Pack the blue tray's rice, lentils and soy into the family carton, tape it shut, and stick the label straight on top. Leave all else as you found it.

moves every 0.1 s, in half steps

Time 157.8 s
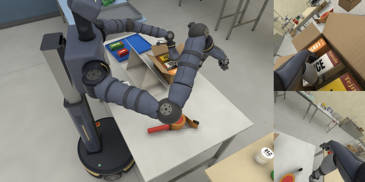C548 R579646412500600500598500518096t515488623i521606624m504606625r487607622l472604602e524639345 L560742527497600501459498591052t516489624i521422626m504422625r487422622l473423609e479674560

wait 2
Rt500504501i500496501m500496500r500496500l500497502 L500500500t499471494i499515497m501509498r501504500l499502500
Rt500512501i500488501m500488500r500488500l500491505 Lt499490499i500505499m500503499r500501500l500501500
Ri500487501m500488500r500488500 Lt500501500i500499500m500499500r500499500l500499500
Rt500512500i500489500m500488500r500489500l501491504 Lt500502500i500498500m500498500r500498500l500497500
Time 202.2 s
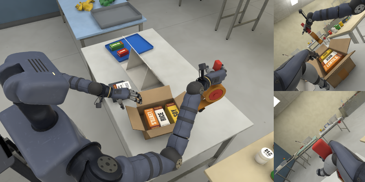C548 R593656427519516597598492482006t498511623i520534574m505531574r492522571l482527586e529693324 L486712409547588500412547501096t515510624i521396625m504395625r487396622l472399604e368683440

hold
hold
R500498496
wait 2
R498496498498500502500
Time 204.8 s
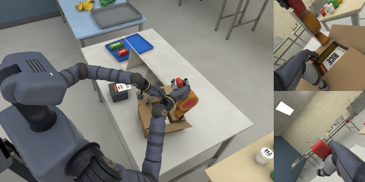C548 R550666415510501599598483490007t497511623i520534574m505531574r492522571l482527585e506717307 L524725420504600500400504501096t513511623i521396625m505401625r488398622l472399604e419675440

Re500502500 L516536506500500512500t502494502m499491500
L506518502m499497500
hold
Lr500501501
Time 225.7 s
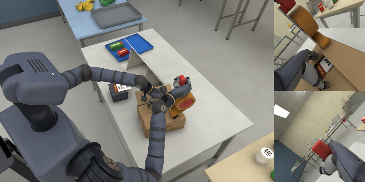C548 R553666419515496599598489485000t494522621i520535576m505531575r492522571l482526584e510715310 L526730420500600500400500501096t516507623i521396625m504396626r487395622l472398604e423676438

hold
hold
hold
L496480512498506496500t498495503i500503501m500504501r500501500l500503501
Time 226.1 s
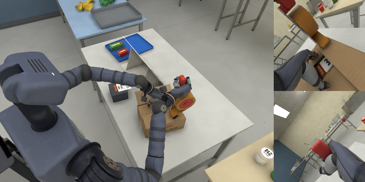C548 R553666419515496599598489485000t494522621i520535576m505531575r492522571l482526584e510715310 L526729420500600500400500502095t516506623i521397625m504395625r487395622l472398604e423676438

L495454526496514492500t499489502i500513501m500513501r500510500l500509504
L489432538494522486500t500493501m500513501r500511500l500505502
L481424542492530482500t501499499i500504500m500505500r500510499l500503501
L463442539492538476500t500500499i500502500m500503500r500504500
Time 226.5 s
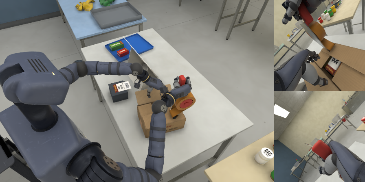C548 R553666419515496599598489485000t494522621i520535576m505531575r492522571l482526584e510715310 L523715428511599494403512520077t515499625i521407626m504407626r487408622l473410609e417672442

L447470535489542474500t500497500i500502500r500503500
L439486533487542474500t500482500i500510500m500506499r500501500
L439490531487542474500t500497500i501500500m500501500
L439492529487544474500t500503500i500498500
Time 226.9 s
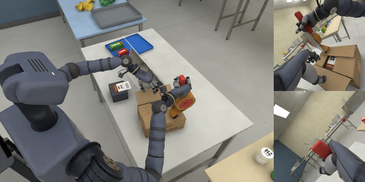C548 R553666420515496599598489485000t494522621i520535576m505531575r492522571l482526584e510715310 L511711435527594480418533548064t515490625i521412626m504411625r487409622l474411609e404677444

L443498527489542474500
L454528521492534478500e488526488
L470556507494522486500
L492548480496512494500
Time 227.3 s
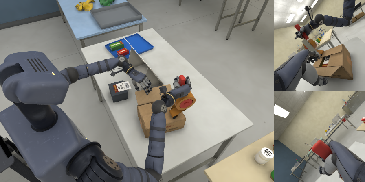C548 R553666420515496599598489485000t494522621i520535576m505531575r492522571l482526584e510715310 L502717437534588468436547561071t515496625i521410626m504410626r487409622l474411609e400684442

L507520458
L517486442502500504500
L521468432506500508500
L524476423512500514500t501499500
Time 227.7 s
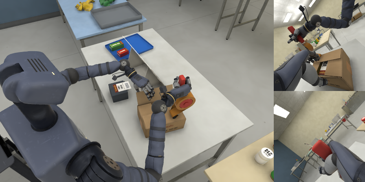C548 R553666420515496599598489485000t494522621i520535576m505531575r492522571l482526584e510715310 L506714425530591470435542563073t514498625i521410626m504410626r487409622l474411609e401685441

L526496419518500518500e528472509
L526516421522500522500t502497500
L525534429525500526500t503494500
L521548442525500526500t504494500
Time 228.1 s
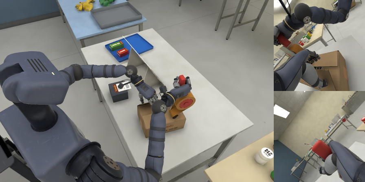C548 R553666420515496599598489485000t494522621i520535576m505531575r492522571l482526584e510715310 L511719410514598487430519569076t513501624i521410626m504410626r487409622l474411609e410679442

L515554456522500524500t504493501
L511550470518498520500t505492501
L508540480512498516500
L504526488506500508500t506490501
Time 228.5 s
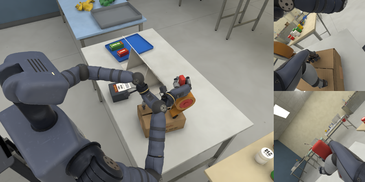C548 R553666419515496599598489485000t494522621i520535576m505531575r492522571l482526584e510715310 L513727405500600500428500570076t513501624i521410626m504410626r487409622l474411609e420676440

Lt506489501
Lt506489501
Lm500499500
hold
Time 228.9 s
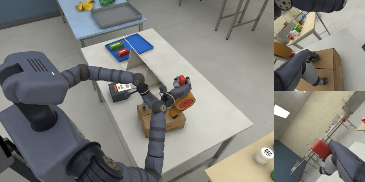C548 R553667420515496599598489485000t494522621i520535576m505531575r492522571l482526584e510715310 L513727405500600501429500570070t517495625i521410626m504410625r487409622l474411609e420676439

L498508498t502493500
Lt502494500
R508494504 Lt501495500
R528480515498500502500 Ll499497499
R551472529496500502500e541464531 Lt500497500m501499500
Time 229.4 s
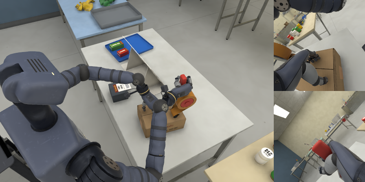C548 R556665421515496599598490485000t494522621i520535576m505531575r492522571l482526584e511714312 L513727405500600501429500570069t517494624i521410626m504410625r487409622l474410609e420676439

R571476547494500504500e547454543 Lt500498500m501498500
R581490560494500506500e541448553 Lt499498500
R583500566496500508500e533446557 Lt499499501
R573520561496502508500e519456550 Lt498499500
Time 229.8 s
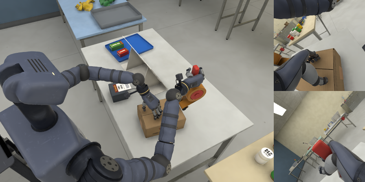C548 R573663434515499599599494485000t494522621i520535575m505531575r492522571l482526584e520703323 L513727405501600500428500570069t517494625i521410626m504410625r487409622l473409609e420676439

R549556541496502506500e497484532 Lm500498501
R520582522e476512512 Lt498500500
R498586504e466530499 Lt497500500
R482566494e466532491 Lt497501500
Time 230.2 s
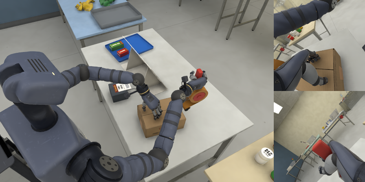C548 R579678439515501599599496485000t494522621i520535575m505531575r492522571l482526584e516704327 L513727405501600500428500570069t517495625i521410626m504411625r487409622l473409609e420676439

R470536491e474526487 Lm501497501
R462508491e482520486 Lt497501500
R462500491e486518486 Lt497501500
R470500491e490514488 Lt497502500m500497501
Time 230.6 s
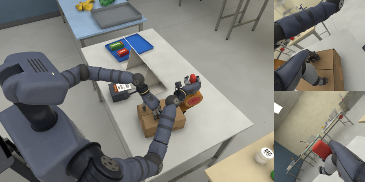C548 R572682437516501599599496484000t494522621i520535575m505531574r492522571l482526584e510709324 L513727404501600500428500570070t516495625i521410626m504410625r487409622l473409609e420677439

R484500496e496506492 Lt497502500
R496500500498500502500
hold
Lt498502499
R500498500l503499497
Rl503499496 Lm500496500
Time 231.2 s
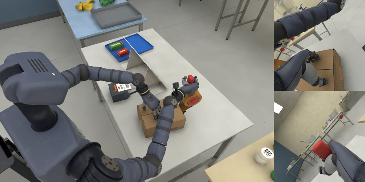C548 R570683436515501599599496485000t494522621i520535575m505531574r492523571l482526583e510710323 L513727404501600500428500570072t514497624i521410626m504410626r487409622l473409609e420677439

R498498500
hold
R498498500l503500497 Lt499501500
R498498500l503499497
Rl503499496 Lm500498500
hold
R500500500496500506500
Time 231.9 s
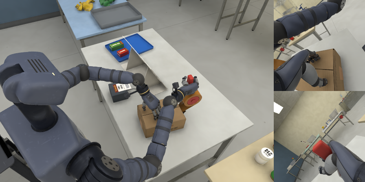C548 R569682436515500599599496485000t494522621i520534575m505531574r492523571l482525580e510710323 L513727404501600500428500570073t514497624i521410626m504409625r487409622l473409609e420677439

R500500500494500512500 Lt500500501
R500500500494502514500 Lm500499501
R498500500494502514500
hold
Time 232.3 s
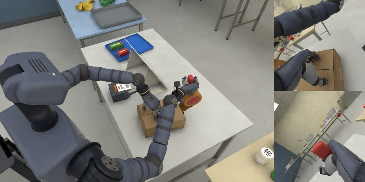C548 R570683436515503599599501485000t493521621i520534574m505531574r492523571l482526581e511709323 L513727404501600500429500570073t514497625i521410626m504409625r487409622l473409609e420676439

hold
R494486500
R492472500t501503500
R492460500e528480501
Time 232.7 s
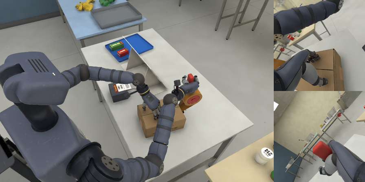C548 R569680436515503599599501485000t493521621i520534574m505531574r492523571l482526581e512709323 L513727404501600500429500570073t515497625i521410626m504409625r487409622l473409609e420677439

R496458500e540472497
R498458498e532474503 Lt500500499m499499500
R496458500e520478508
R494464500e518480508
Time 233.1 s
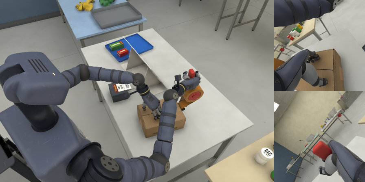C548 R569671436515503599599501485000t493521621i520534574m505531574r492523571l482526581e518704323 L513727404501600500429500570073t514497624i521410626m504409625r487409622l473409609e420677439

R492472500e520480502 Lt501499500
R484482496498502502500e518488494
R476490492498500496500e510498490
R472498493498500494500e498508488 Lm500500501
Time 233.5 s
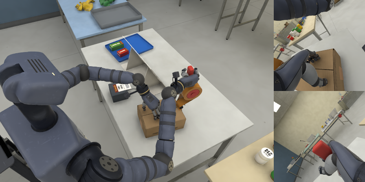C548 R565667435515503599599499485000t494522621i520534574m505531574r492523571l482525580e521702322 L513727404501600500429500570073t514497624i521410626m504409625r487409622l473409609e420677439

R474500495498500492500e492512490
R480502494500500492500l503499497e490512492
R484508496500500492500e492512490 Lm500501501
R486510496500500494500t498501499e492512490
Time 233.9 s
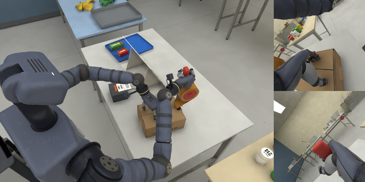C548 R560667434515502599599493486000t495522621i520534574m505531574r492523571l482525579e519705320 L513727404501600500429501570072t515497624i521410626m504409625r487409622l473409609e420677439

R484512494500500494500e488514490
R476510492502500496500e484516488 Lm500501500
R466512491502500496500e482520488
R458512489e480522488 Lm500502500
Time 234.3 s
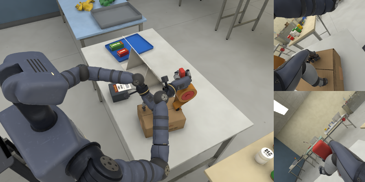C548 R555667432514501599598489486000t494522620i520534574m505531574r492522571l482525579e517707318 L513728404501600500429501570072t515497624i521410626m504409626r487409622l473409609e420677439

R458512489500500498500e478522488
R460510491502500498500e478520490
R464510491e480518490 Lm501502500
R478510494502500500500e486512492
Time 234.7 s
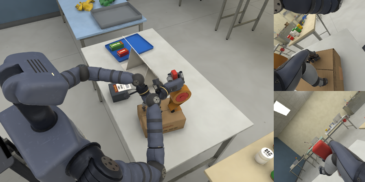C548 R546667430514500599598488486000t494522620i520534574m505531574r492522571l482525579e513711317 L513728404501600500429501570072t515497624i521410626m504409625r487409622l473409609e420677439

R494510500e490506496
Re494504498
Lm500502500
L500500504
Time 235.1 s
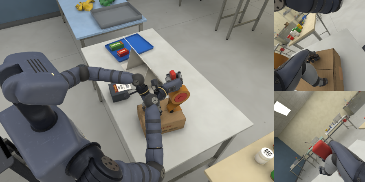C548 R545667429514500599598487486000t494522620i520534574m505531574r492522571l482525579e513711317 L512728404501600500429501570072t515497624i521410626m504409625r487409622l473409609e420677439

L498480504m500502500
L498454510
L491436538m500499500e488462520
R498510500 L479432570e475458527
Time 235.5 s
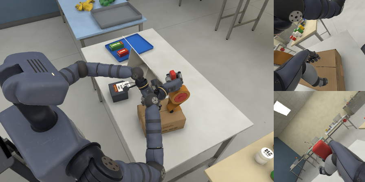C548 R545667429514500599598487486000t494522620i520534574m505531574r492522571l482525579e513711317 L511717410500600500428500570071t515497624i521410626m504411625r487409622l473409609e419672442

R480510496 L470442593e465466525
R460510491502500500500 L464458603e460476521
R448510487 L456478603e456486517
R444510487 L452494597e456490515
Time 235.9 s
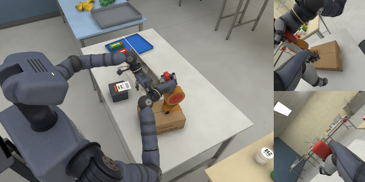C548 R536667427514500599598486486000t494522620i520534574m505531574r492522571l482525579e510713316 L502709432501600500428500570072t515497624i521410626m504410625r487409622l473409609e410667446

R444510487502500500500 L460502577
R444510485 L471502553
R444510485502500500500e468518491 L487500526
R444510485502500498500e470516491
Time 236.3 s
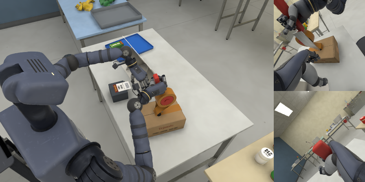C548 R523667423514500599598485486000t494522620i520534574m505531574r492522571l482525579e503717315 L496710441500600500429500570072t515497624i521410626m504410625r487409622l473409609e404666448

R442510485502500498500e468516491
R440510485502500496500e466516491
R440510485504500494500e466518489
R440510485504500494500e468516487
